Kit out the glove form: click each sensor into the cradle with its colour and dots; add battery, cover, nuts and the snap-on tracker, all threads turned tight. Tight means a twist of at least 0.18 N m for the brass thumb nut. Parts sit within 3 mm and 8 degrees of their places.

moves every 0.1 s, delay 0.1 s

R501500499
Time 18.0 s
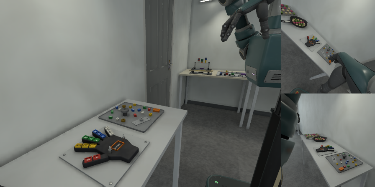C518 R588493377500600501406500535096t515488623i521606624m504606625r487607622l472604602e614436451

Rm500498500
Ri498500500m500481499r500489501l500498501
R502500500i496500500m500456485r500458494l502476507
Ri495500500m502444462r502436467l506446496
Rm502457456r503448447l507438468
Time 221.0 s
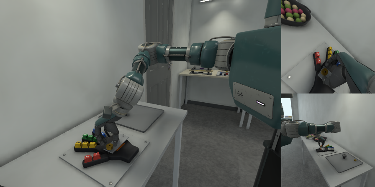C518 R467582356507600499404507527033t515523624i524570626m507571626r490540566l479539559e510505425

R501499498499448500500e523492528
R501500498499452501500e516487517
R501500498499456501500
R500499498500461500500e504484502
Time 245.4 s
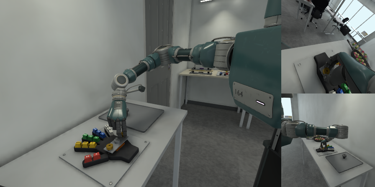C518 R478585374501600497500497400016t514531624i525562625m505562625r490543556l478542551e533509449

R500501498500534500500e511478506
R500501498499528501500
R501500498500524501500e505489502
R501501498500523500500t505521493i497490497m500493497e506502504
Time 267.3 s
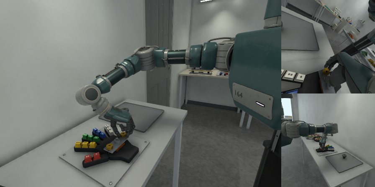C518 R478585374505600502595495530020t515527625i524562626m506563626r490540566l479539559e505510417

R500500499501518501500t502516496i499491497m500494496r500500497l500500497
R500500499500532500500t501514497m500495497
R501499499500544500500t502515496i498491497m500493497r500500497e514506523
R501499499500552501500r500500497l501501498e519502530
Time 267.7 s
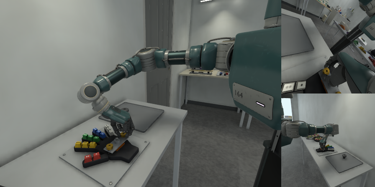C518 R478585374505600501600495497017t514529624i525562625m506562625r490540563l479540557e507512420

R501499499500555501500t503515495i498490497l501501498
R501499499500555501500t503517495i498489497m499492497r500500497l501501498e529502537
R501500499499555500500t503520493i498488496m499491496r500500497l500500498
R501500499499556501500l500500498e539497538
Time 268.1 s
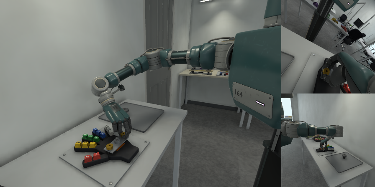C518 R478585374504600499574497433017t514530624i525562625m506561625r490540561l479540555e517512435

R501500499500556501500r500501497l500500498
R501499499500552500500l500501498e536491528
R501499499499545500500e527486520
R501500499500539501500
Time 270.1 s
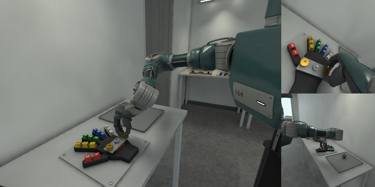C518 R478585374497600502430496572016t515530624i524561626m506560625r490543556l478541551e519519436

R501499499501530499500t502512497i498493498m500496498e481488477
R501499499501515499500t500501500i500499500m500499500e489487487
Rt500499500i500501500m500501500
Rt501499500i500502500m500502500
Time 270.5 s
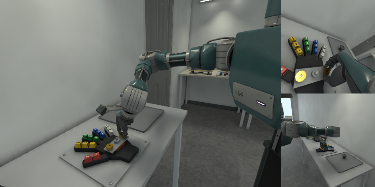C518 R478585374498600504461496592018t514528624i525562626m506561625r490543556l478541551e511516426

Rt501499500i500502500m500502500
Rt501498500i500503500m500503500
Rt501494500i500508500m500508500r500499502l500499502
Rr500498506l500499503
Rt500498500i499504499r500499504
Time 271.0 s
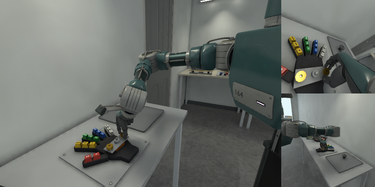C518 R478585374499600504461496592029t515524624i525568626m506567625r490542557l478541552e510516425

Rm501501500r500497504l501499505
Rr500498504
Rl501499504
hold
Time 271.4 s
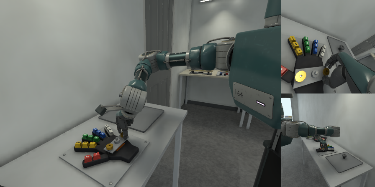C518 R478585374499600504461496592032t515523624i524570625m506570625r490539563l479540557e510516425

Rr500500502l500500502
Rl500500501
R501497499499494500500r500501501
R501494499496480498500r500501501
R501492500494465496500e521482529
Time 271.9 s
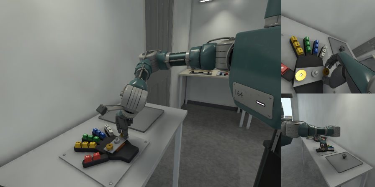C518 R478584374499600502454497589032t515523624i524570625m507570625r490540565l479539559e511515426

R500492500495452496500e530481537
R500493499496445496500e537486539
R500496498498442498500e540489536
R500498498499443500500e538490530
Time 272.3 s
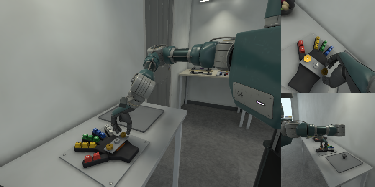C518 R478582374507600498407507537032t515523624i524570625m507570625r490540566l479539559e522509440

R501500498500446501500
R501500498500450501500
R500499498499457500500e515487508
R500499498499463500500
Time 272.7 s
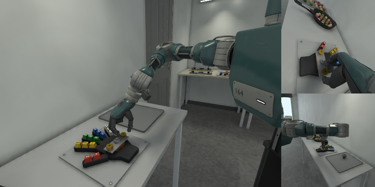C518 R478582374507600503408508461032t515523624i524570625m507570625r490540566l479539559e536505451

R500499498500465500500
R501499499500466500500
R500499499499467501500
R501500499500468501500e499517501
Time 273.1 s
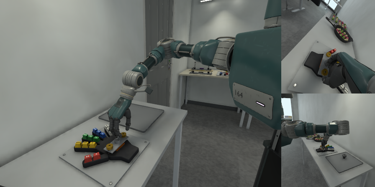C518 R478582374505600506439508421032t515523624i524570625m507570625r490540566l479539559e537500451

R501500499500467500500e497529501
R502503500498462500500e496537497
R502505500496458501500e492539493
R502506500494458500500t500505500i500497500m500495500e488531489
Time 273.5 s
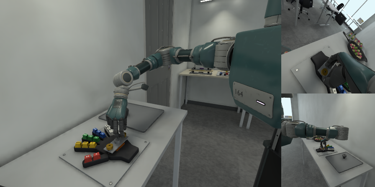C518 R478582374502600505487505401032t515523624i524570625m507570625r490540566l479539559e535510450

R501506499494461499500
R500505499495471499500i500497500m500495500
R501503499497485500500t500504500i500497500m500495500
Rt500499500i500497500m500495500
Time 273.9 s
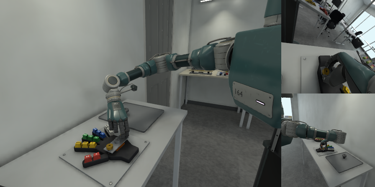C518 R478585374503600497535496407024t515527624i524567625m507565625r490540566l479539559e529520445

Ri500497500m500495500
Ri500497501m499500500
R501500499501506500500i500497501m500501500
R500500500501519500500i500496500
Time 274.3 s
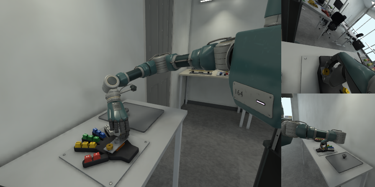C518 R478585374502600497536496407022t515526624i524564626m506562626r490540566l479539559e528521444

R501500500500532500500i500493500
R501500500500542501500t501508498i499495498m500496498r500500499e529491521
R501500500500545501500t501516496i498492497m499492497r500500497l500500497
R500500500500541501500t502522493i498490495m499488495l501500497
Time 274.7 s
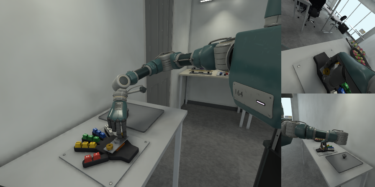C518 R478585374501600497495497400020t515527624i524561626m507563626r490540566l479539559e537519451

R499499500500536501500t502519494r500500497
R498500500500533500500r500500497l501501498
R499500500501533500500l500500498
R500499500501533500500i498491497r500500497l500500498
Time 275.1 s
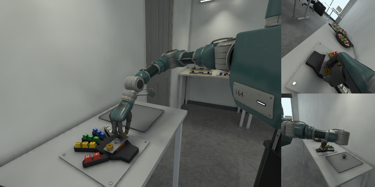C518 R478585374499600497439497421016t516530624i524560625m506562625r490540562l479540556e544516455

R500499500501533500500r500500497l500500498
R500500500501536500500t501517495l500501498
R500500501500541501500t500516495i498491497r500501497l500501498
R500499501500546501500t500517495m500488495l500501498
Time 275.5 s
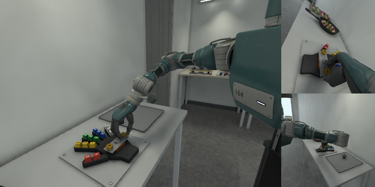C518 R478585374498600499408498461016t516530624i524560625m506563625r490540559l479540553e544519455

R500499501501550501500
R500499501501553500500r499501499l500501499e462521470
R501499501500554500500t500518494l500501499
R502499501501550500500t500517494i498492497m499489495r500501499
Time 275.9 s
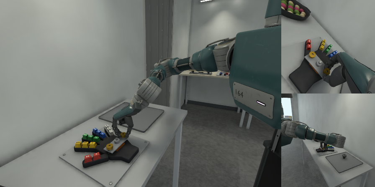C518 R478585374497600500406497534016t516529624i524560625m507562625r490541557l478541551e533528446

R502499501502542500500t499512496i499495498m499492496r500502499e473517468
R502499501502530500500t499507498i499497499m499495498r500501500e480505477
R503499500501515500500t500502500i500499500m500499500r500499500e488496489
Rt500499500i500501500m500501500
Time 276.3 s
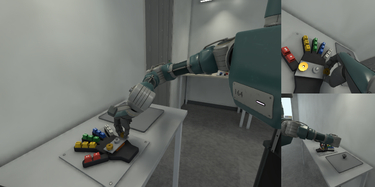C518 R477585374497600503437496577017t516529624i524560625m507562625r490543556l478542551e521534433

Rt500499500i500501500m500501500
R502499500t500499500i500502500m500502500
Rt499498500i500502500m500503500
R501500499500500500500t499495500i500508500m500507500r500500503l500499501
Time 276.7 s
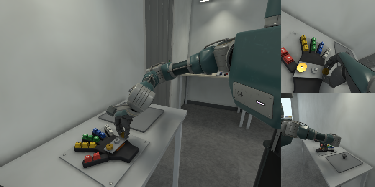C518 R478585374497600503438496578022t517526624i524563625m507564626r490541556l478542551e520533432

Rt499494500i499508500r500499503l501498505
Rt499497500r500499507l500499504
Rt499500500i500502500l501498504
Rl501498503
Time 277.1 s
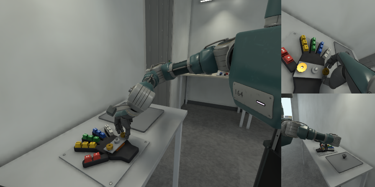C518 R478585374497600503438496578034t515521624i523571625m507570626r490540561l478540555e520533432

Rt500502500r500500502l501499503
Rt500501500r500500502
Rr500500502
Rl500500502
R501498499500495500500
R501495499500484500500e507488512
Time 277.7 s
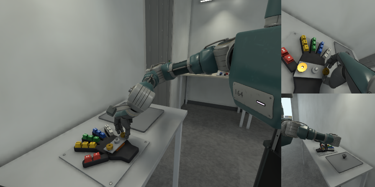C518 R478585374498600503438496578032t515523624i524571625m507571626r490540565l479539558e520533432

R501493499500471500500e516482524
R501493500500459500500e527478533
R501495500500451500500e537478538
R501497499500448500500e542479537
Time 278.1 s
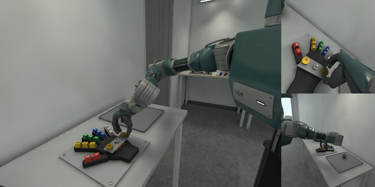C518 R478583374497600502412496548032t515523624i524571625m507571626r490540566l479539560e526527441

R501498499500449500500
R501499499500451500500
R501500499499453500500e525479516
R500499499499459500500
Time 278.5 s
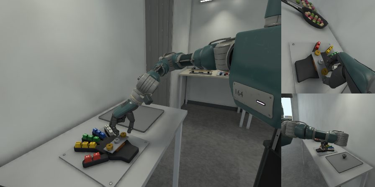C518 R478582374497600500403498476032t515523624i524571625m507571626r490540566l479539560e541519453

R499498499499465500500
R500500499499468500500
R500501499499469500500
R500502499500469500500
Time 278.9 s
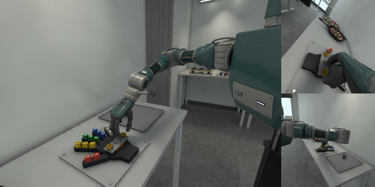C518 R478583374499600498430498428032t515523624i524571625m507571626r490540566l479539560e545513455

R500503498500468500500i500499500m499498500
R501504498500468500500t500504500i500495500m499494500
R502506498499468500500
R504506498500476500500t500504500i500495500m501495500
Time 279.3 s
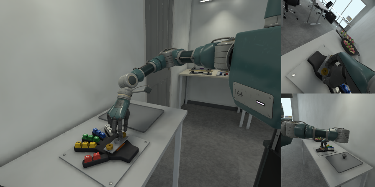C518 R477583374499600497464497407031t515523624i524570625m506569625r490540566l479539560e540514453

R503503497500489500500t500504500i500495500m501497501
Rt500504500i500495500m501502501
Rt500499500i500494500
R503502499t500506499i499497499m500498499
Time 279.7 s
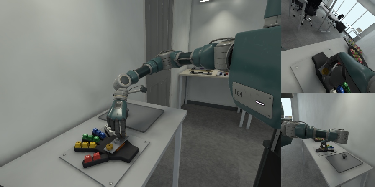C518 R477585374500600496490496401020t515527625i524563626m506560625r490540566l479539560e537516451

Rt501516495i498493497m500493497r500501498l500501498
Rt503526491i497489495m499489495r500500497l501500497
R503502499501509499500t503527490i498488495m499488495
R503501499501523499500r500500497l501500497
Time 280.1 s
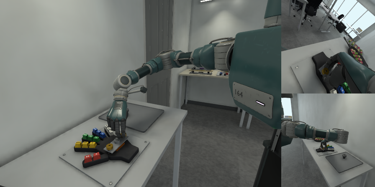C518 R477585374500600496490496401017t515528624i524562625m506560624r490540564l479539558e537516451

R502502500501533500500r500500497
R502502499501535500500l500500498
R502501498500534500500t505525491i497488496r500500497l500500498
R502501498500532500500e510512503
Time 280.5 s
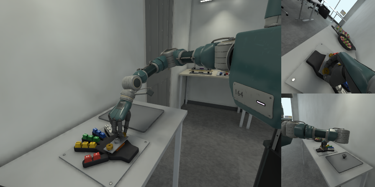C518 R478585374499600497451497413016t513530624i524562625m505560625r490540561l479539555e543514454

R502501498500533500500r500501497l500501498
R501501498500534500500
R500501498500535500500
R500501498500535500500r499501499l500501499
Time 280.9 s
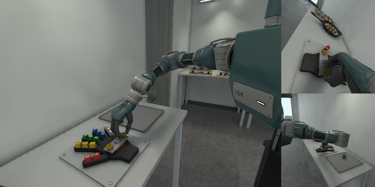C518 R478585374498600498413497451016t514530624i524562625m505559625r491541558l479540553e545518455

R499501498500535501500
R499500499500535501500
R499500499500535501500t507525491r500501499l500501499
R498500500500535500500
